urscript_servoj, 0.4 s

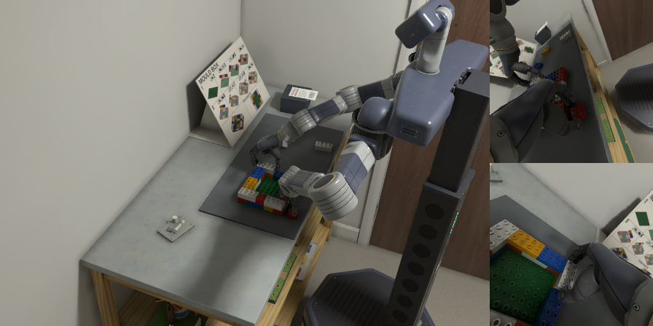R joints -2 55 -78 84 19 -82 71, 472 112 62, 0 2 -100, 98 17 0, 69, tips 15 4 124, 24 87 125, 6 87 125, -10 42 57, -22 41 52. L joints 93 90 -131 122 101 -27 -55, 281 235 49, 0 1 -100, -44 90 0, 39, tips 15 -20 124, 23 -74 126, 6 -74 125, -10 -40 66, -21 -39 59. Torso joints 603. Base. Camera -300 1441 1269, 43 -66 -62, -83 -56 3
servoj([-0.0271, 0.9578, -1.3670, 1.4578, 0.3338, -1.4235, 1.2342]) # right
rq_move(72) # right
set_thumb([0.015, 0.004, 0.124]) # right
set_index([0.024, 0.087, 0.125]) # right
set_middle([0.006, 0.087, 0.125]) # right
set_ring([-0.010, 0.042, 0.057]) # right
set_little([-0.022, 0.041, 0.052]) # right
servoj([1.6221, 1.5743, -2.2882, 2.1369, 1.7577, -0.4672, -0.9537]) # left
rq_move(152) # left
set_thumb([0.015, -0.020, 0.124]) # left
set_index([0.023, -0.074, 0.126]) # left
set_middle([0.006, -0.074, 0.125]) # left
set_ring([-0.010, -0.040, 0.066]) # left
set_little([-0.021, -0.039, 0.059]) # left
set_torso([0.603])
set_base([0.000, 0.000, 0.0000])

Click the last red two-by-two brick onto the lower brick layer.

servoj([-0.0348, 0.9937, -1.3641, 1.4856, 0.3653, -1.4779, 1.2361]) # right
rq_move(66) # right
set_thumb([0.015, 0.003, 0.124]) # right
set_index([0.023, 0.090, 0.125]) # right
set_middle([0.006, 0.090, 0.125]) # right
set_ring([-0.010, 0.041, 0.064]) # right
set_little([-0.022, 0.040, 0.057]) # right
servoj([1.6209, 1.5728, -2.2899, 2.1355, 1.7563, -0.4661, -0.9533]) # left
rq_move(153) # left
set_thumb([0.015, -0.020, 0.125]) # left
set_ring([-0.010, -0.040, 0.065]) # left
